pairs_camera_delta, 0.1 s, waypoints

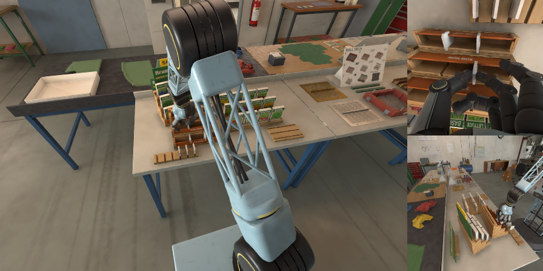R -91 -74 1048, 6 45 89, -98 21 -4, 2, tips 0 -15 177, 30 60 178, 0 10 174, -30 -25 119. Base. Camera 859, 0 -68 -73

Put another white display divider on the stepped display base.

position x=+1 y=+7 z=+10 rotation rx=-0.2 ry=-0.1 rz=+0.0 grip=-1 thumb thumb_x=+0 thumb_y=+4 thumb_z=-2 index index_x=+0 index_y=+0 index_z=+0 middle middle_x=+0 middle_y=-5 middle_z=-2 ring ring_x=+0 ring_y=+0 ring_z=+1 | base forward=+0 left=+0 turn_left=+0.0
